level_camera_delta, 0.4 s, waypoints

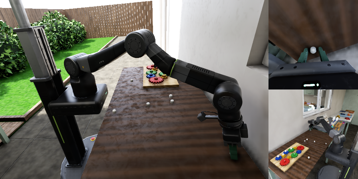R 322 475 377, 23 97 -12, 45 0 89, 38. Base. Camera 490, -4 46 89, 100 8 0

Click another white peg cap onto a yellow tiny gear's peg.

R500499500501500500462 B500500500
